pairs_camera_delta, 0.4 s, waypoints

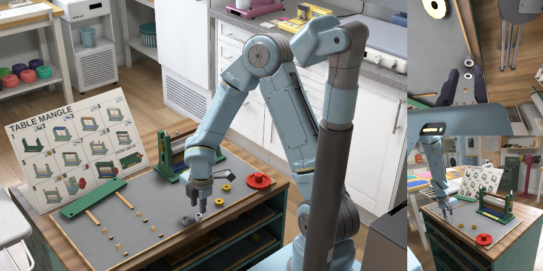R -6 209 1453, 1 85 53, 61 41 -68, 31. Base. Camera 1005, -2 -85 -52

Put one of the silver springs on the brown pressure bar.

position x=-2 y=+30 z=+21 rotation rx=-0.5 ry=+0.0 rz=+0.0 | base forward=+0 left=+0 turn_left=+0.0
